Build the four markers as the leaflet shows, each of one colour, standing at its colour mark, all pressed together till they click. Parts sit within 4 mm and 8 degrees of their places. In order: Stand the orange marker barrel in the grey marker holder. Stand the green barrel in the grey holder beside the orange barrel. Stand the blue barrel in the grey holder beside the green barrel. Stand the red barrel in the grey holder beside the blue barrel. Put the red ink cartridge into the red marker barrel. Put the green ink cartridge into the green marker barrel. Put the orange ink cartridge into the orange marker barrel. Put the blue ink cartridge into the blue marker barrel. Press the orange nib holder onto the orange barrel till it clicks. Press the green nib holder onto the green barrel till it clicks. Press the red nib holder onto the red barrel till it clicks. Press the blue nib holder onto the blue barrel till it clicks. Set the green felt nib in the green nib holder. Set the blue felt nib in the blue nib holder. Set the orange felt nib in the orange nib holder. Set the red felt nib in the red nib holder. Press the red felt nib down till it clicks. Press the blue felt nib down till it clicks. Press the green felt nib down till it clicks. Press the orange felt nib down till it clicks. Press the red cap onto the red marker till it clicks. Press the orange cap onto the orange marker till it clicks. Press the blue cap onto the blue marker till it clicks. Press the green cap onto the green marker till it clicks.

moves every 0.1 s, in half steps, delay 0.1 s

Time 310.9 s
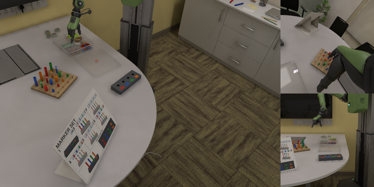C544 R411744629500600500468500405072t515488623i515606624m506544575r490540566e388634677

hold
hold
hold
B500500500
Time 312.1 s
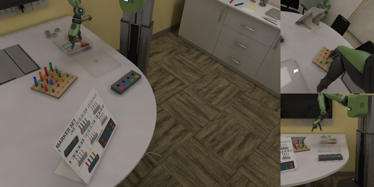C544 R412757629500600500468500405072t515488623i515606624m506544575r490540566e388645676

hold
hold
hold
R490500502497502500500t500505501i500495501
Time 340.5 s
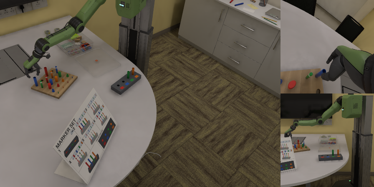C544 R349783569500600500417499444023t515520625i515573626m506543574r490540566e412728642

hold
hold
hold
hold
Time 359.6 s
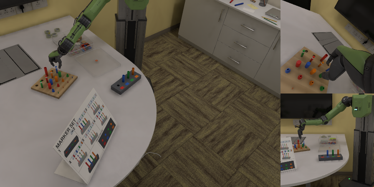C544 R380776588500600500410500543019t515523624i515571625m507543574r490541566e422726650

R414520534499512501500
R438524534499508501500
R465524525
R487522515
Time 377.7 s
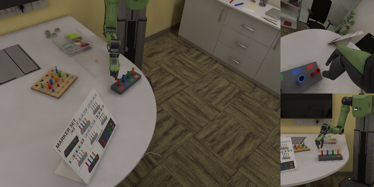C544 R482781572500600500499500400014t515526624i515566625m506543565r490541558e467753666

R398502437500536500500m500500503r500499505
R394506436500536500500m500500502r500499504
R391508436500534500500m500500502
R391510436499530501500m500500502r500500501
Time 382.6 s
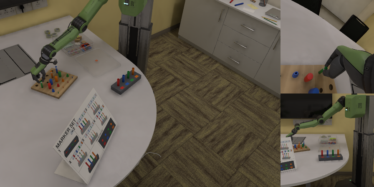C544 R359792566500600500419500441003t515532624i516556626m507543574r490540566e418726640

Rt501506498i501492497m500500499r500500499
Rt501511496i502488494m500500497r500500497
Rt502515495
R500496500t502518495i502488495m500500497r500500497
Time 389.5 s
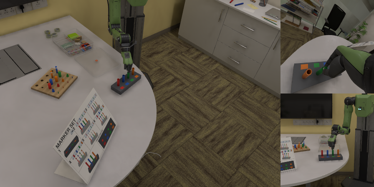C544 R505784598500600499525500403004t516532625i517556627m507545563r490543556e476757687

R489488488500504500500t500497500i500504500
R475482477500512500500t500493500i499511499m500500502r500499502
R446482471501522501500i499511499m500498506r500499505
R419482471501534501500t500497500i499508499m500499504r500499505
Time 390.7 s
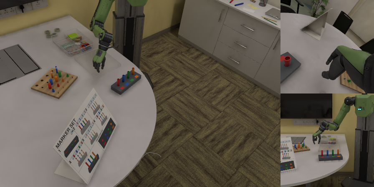C544 R454777587500600500448500415016t516525625i515568626m506543574r490540566e443747676

R405496499500552500500
R409496497501552501500
R413496498501552501500
R418498499499552501500
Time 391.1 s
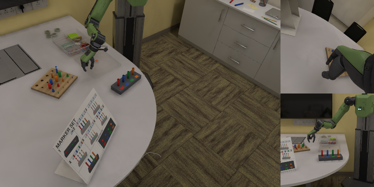C544 R434777586500600501419501442016t516525625i515568626m506543574r490540566e434741672

R421500502499550501500
R424500502500550500500
R424498502500552500500
R425500503500552500500
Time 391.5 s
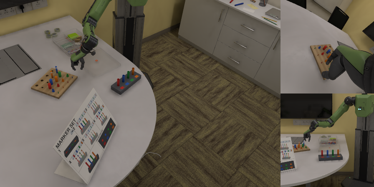C544 R417777585500600500403500477016t516525625i515568626m506543574r490540566e431736666

R424502505501552501500
R417502506499550501500
R403504507499546501500
R390506510500542500500
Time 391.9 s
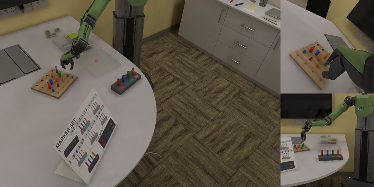C544 R400778586500600500401500516016t516525625i515568626m506543574r490540566e430730658

R387510513500528500500
R395514519499512501500
R414520525499504501500
R436522527
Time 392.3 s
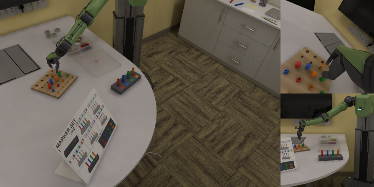C544 R376781589500600500406500534016t516525625i515568626m506543574r490540566e427719650

R466522520
R488522513
R499516507
hold
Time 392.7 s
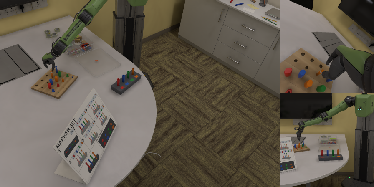C544 R369786593500600500406500534016t516525625i515568626m506543574r490540566e426717649

R500502500
hold
hold
hold
R501514501500492500500t500506500i500494500
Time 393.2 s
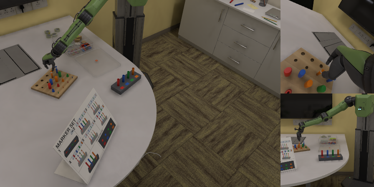C544 R369786593500600500406500534016t516525625i515568626m506543574r490540566e426717649

R501528501501484501500
R501528501500484500500i500494500
R500520500500488500500t499505500i500494500
R500512500t499505500i500494500
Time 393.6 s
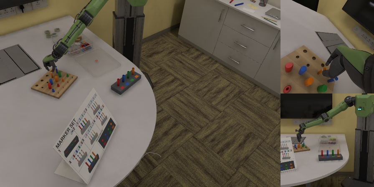C544 R370791593500600500403500526008t516531625i516563626m506543574r490540566e427719650

R500506500500498500500t500505500i501494500
Rt500505500i501493500
Rt501503499i501495499m500500499
Rt501508497i501491496m500500498r500500498
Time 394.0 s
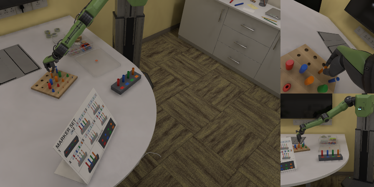C544 R369792593500600500403500523001t515534625i516558627m506544575r490540566e427720650

R500502500500500500500t501513495i502487494m501500497r500500497
Rt501515495m501500497
Rt501516495i502486495m500500497r500500497
R501496499500502500500m500500497r500500497
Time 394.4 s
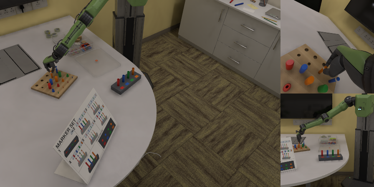C544 R369793593500600500403500523000t515535624i516557626m507544572r490540563e427720650

R501478499500510500500t502514496i503485495m500500497
R501458499500520500500t502511497i502486495m500500497r500500497
R514436491500522500500t502507498i502490497m500500497
R532424483500520500500t502506498i501492497m500500497r500501498
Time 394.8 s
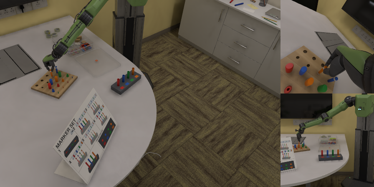C544 R370788593500600500405500530000t514536624i516557626m506544568r490540560e426718649

R571434480500518500500t502508498i502491497m500501498
R607450485500514500500t501510498i501490497r500501499
R624464492503504500500t501511497i501489497m500501498r500501499
R625470498501490499500t502512496i502488495r500501498
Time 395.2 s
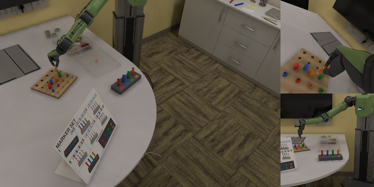C544 R384774589499600500410500543001t515535625i516557626m506545565r490541558e428720650

R612478503501470499500t502513496i502486495
R595484504501454499500t503515495i503485494m500500499r500501499
R582488503501446499500t502515495
R574490501501444499500
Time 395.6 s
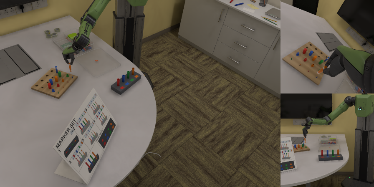C544 R408768589499600500403499524000t515536625i516556626m506545564r490542556e430729657

R571490501501446499500
R572492500501446499500
R574492501501446499500
R574490504500446500500t503510497i501489496
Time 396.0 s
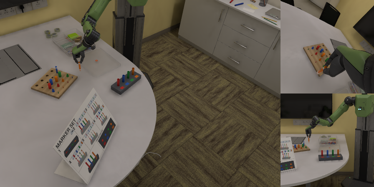C544 R423766590500600500402500482000t514536624i517556626m507545563r490543556e430735665

R578490505499446499500t502507498i500493497
R583492506500446500500m500499501r500500501
R584492508501446499500t502507498i501492498m500499502r500499502
R587492507501448499500t502509498i501491498
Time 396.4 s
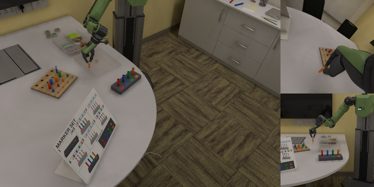C544 R440763591500600500417500444001t515535625i516557626m507545563r490543556e433740670

R591492509500448500500t502507498i501492498
R596492510499446499500t501508498i501491497
R599492512500446500500
R602492515500446500500t501510497i501490496
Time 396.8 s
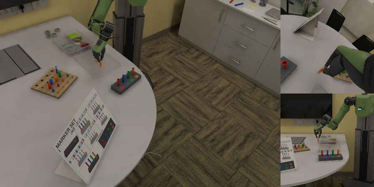C544 R459762593500600500446500416000t516535625i516557626m507544565r490542558e441746674

R604494515500446500500t501508497i501492497r500500499
R609494516501448499500t501508498i501493498
R612496519501448499500
R613498523500446500500t501509498i501491497
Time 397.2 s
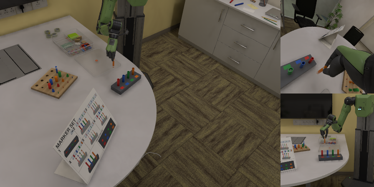C544 R481760597500600500484500401000t516535625i516557626m507544565r490542557e457752676

R612500527499446499500t501510497i502489496m500500499
R607504530499450499500t501511497i502488496r500501499
R590510534500456500500t501513496i502487496m500501498
R569516534500466500500t502514495i503486495
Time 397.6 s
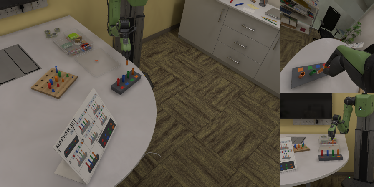C544 R504760602500600499524499403000t515535625i516556626m507544564r490542557e478755681

R540520527501480499500t502512496i502487495
R518522519501492499500t501508498i501491497
R506516508t501507498i500493497m500499501r500500501
R501508501i501493498m500499502r500499501
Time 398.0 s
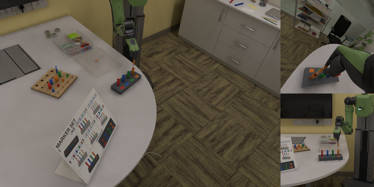C544 R514764608500600500540500408000t515535625i516556626m507545563r490543556e486756688

R501504501500500500500r500499502
hold
hold
hold
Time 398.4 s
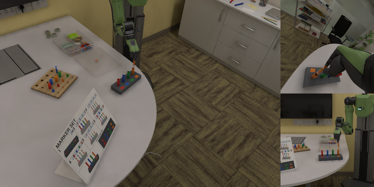C544 R514765608500600500540500409000t515535625i516557626m507544565r490542558e486756689

R497500500
R496502502500502500500
R496512502
R497520500
R500520500
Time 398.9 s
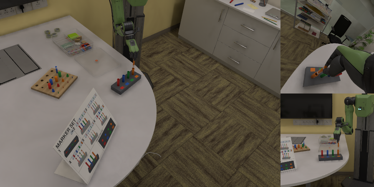C544 R514766609500600500540500408000t515535625i516557626m507544565r490542558e485756689

R500518500
R501514499
R500516500
R500530500500502500500
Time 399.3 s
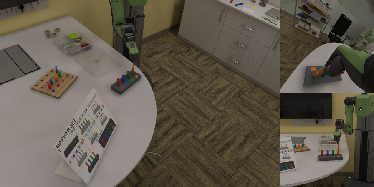C544 R514770609500600500539500408000t515535625i516557626m507544565r490542558e485757691

R500546500
R500554500
R499554501
R500538500
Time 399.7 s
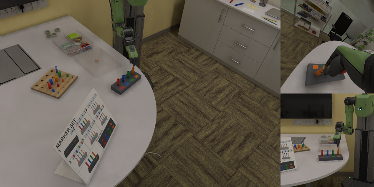C544 R514779609500600500539500408000t515535625i516557626m507544565r490542558e483757695

R500518500
hold
hold
R500500500
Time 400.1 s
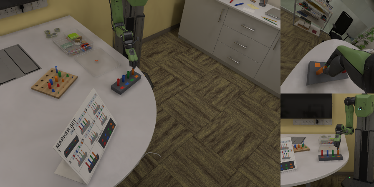C544 R514785609500600500538500408000t515535625i516557626m507544565r490542558e483758697

hold
Rt500505499i501494498m500500501
R500498500t500502499i500498499
Rt500499500i500501500m500500499
R500496500t501498500i500502500m500500499
R499494499500502500500t500497500i499503500
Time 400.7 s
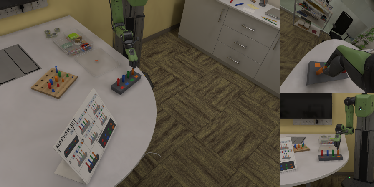C544 R514784609500600500538500408002t515534625i516558626m507544565r490542558e483758697

R486488495500506500500t500496500i499504500
R468484491500512500500t500489500i499512500m500499503r500499503
R444486485500524500500t500491499m500498504r500499505
R419490477500534500500i500508499m500497505r500499505
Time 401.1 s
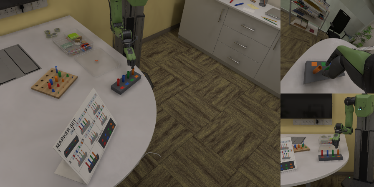C544 R509782607500600500532500405013t515526625i515566626m507544566r490541560e480758695

R400494471500542500500m500500506r500499504
R387496467500548500500r500499503
R383500466500550500500m500501502
R383502466501550501500i500499500m499501502r500500501
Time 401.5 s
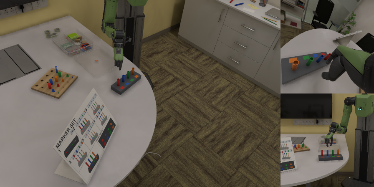C544 R487781601500600500499500400019t515523624i515571625m507543573r490540565e462756690

R384502465501550501500
R386502466499550501500
R389504468499550501500t500501501
R390504470500550500500
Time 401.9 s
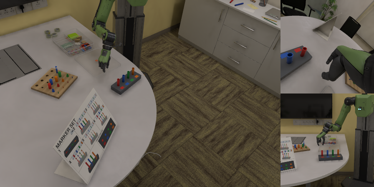C544 R463782593500600500462500407019t515523624i515571625m506543574r490540566e445751684

R395504471500550500500
R395504471500550500500
R395504471499550501500
R395504471499550501500
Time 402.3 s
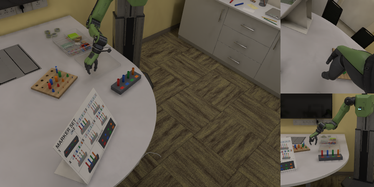C544 R440783587500600500430500429018t515524625i515571625m506543574r490540566e436744676

R392506471501550501500
R390506470501546501500
R399506472499538501500
R411506477499528501500
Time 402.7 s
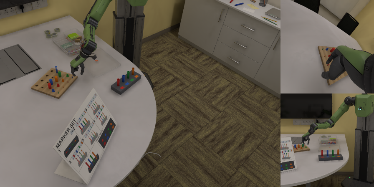C544 R417785579500600501409501458018t515524625i515571625m506543574r490540566e433737666

R428504485499518501500
R448502489500510500500
R470500495500504500500
hold
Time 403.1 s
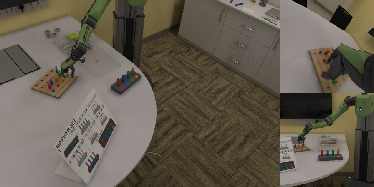C544 R403786576500600501405501470018t515524625i515571625m506543574r490540566e432732658

hold
hold
R501498501500500500500 B500500499
B496500489
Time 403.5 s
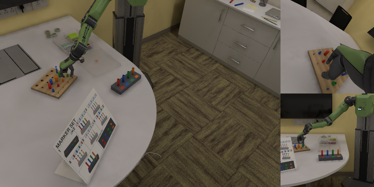C544 R402786576500600500405500470018t515524625i515571625m506543574r490540566e432731658

B489500472
R496500504 B483501456
B480501449
B481501453
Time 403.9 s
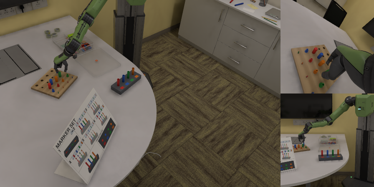C544 R386786592500600501402500480018t515524625i515571625m506543574r490540566e425731668

B487500467
B495500485
R507500493
hold
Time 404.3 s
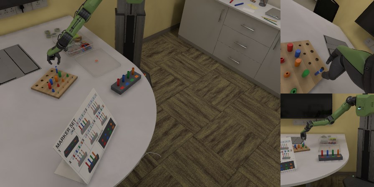C544 R374786607500600500401500488018t515524625i515571625m506543574r490540566e418731683

hold
hold
R501498501
R501500499
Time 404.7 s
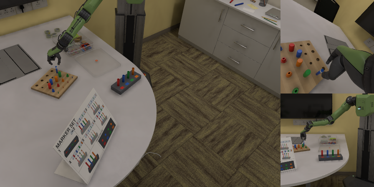C544 R375786607500600500401500488018t515524625i515571625m506543574r490540566e418731682

hold
hold
hold
hold
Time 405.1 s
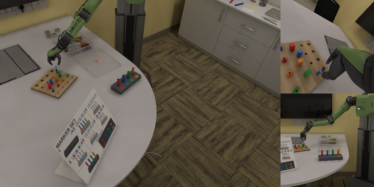C544 R375786606500600500401500488018t515524625i515571625m506543574r490540566e418731682

R500508500500498500500t500505500i500496500
R500516500500494500500t500506500
R500520500500494500500t500506500i500495500
R500518500499494501500t500505500i500495500
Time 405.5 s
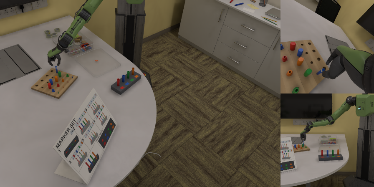C544 R375788606500600500401500485012t515528625i515568625m506543574r490540566e418732682

R500518500500494500500t500505500i500495500
R500518500500492500500t500505500i500495500
R500512500t499505500i500495500
R501506501t499505500i500495500
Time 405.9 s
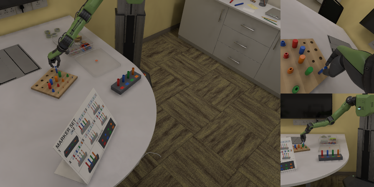C544 R375792606500600500402500480004t516534625i516562626m506543574r490540566e419732683

Rt500506500i501495500
Rt500503499i500497499
Rt501508497i501493497m500500498r500500499
R500502500t502512495i502488495m501500497r500500497
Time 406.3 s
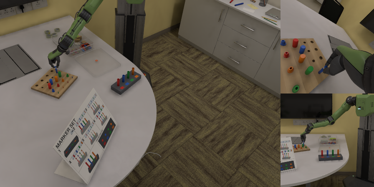C544 R375792606500600500402500480000t515536625i516560626m506544574r490540566e419733683

Rt502514495i502487496
Rm500500497r500500497
R500496500m500500497r500500497
R500480500500506500500m500500497
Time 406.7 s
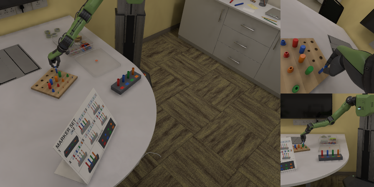C544 R375792606500600500402500480000t515537624i516558626m506544571r490540562e419733683

R501460501500514500500m500500497r500500497
R508436499500518500500
R522422496500516500500m500500497r500501497
R560432489500494500500
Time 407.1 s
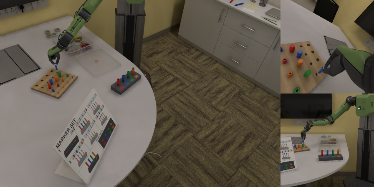C544 R376782606500600500401500490000t515537624i516558626m506544567r490540559e418731682

R597450484500472500500i502488495m500500497r500501498
R614464483501456499500
R615470482501450499500
R614478480501448499500i502488496m500501498r500502499
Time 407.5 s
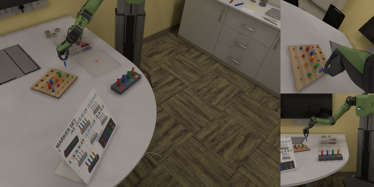C544 R396771603500600500405499468000t515537624i516558625m507544564r490541557e420734685

R611480481501446499500
R612482482500448500500
R614482480500448500500
R616482480501448499500
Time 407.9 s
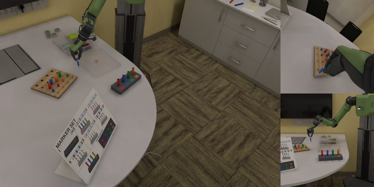C544 R420767600500600500425500434000t515537624i516558625m507545563r490543556e427740687

R618482479501448499500
R621484479499448499500
R622486480499448499500
R625486480500450500500
